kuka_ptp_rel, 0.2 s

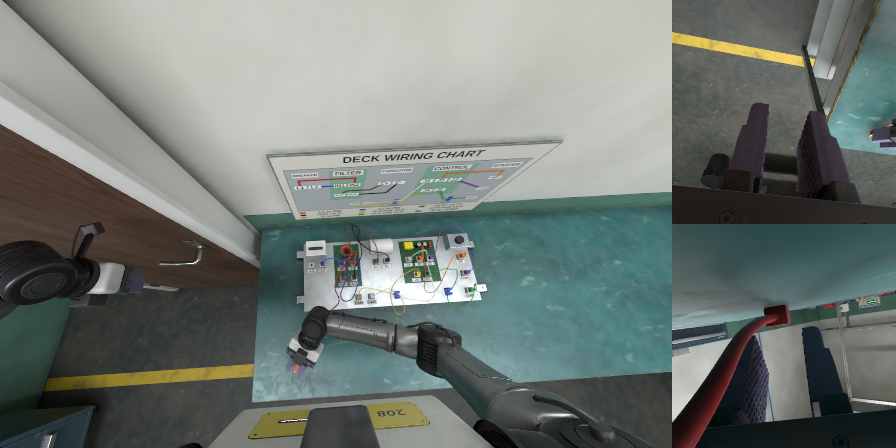R joints 10 7 -79 85 71 -70 91, 61 129 38, -73 44 -53, -51 -86 0, 28. L joints 57 97 -75 132 81 -74 36, 300 450 337, 0 0 -100, 0 -100 0, 24. Torso joints 608. Base. Head -4 69. Camera 216 -4 851, 36 -2 -93, -6 -100 0

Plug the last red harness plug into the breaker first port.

R: PTP_REL {A1 -0.70, A2 -0.62, A3 0.04, A4 -2.52, A5 0.09, A6 1.14, A7 -1.76}
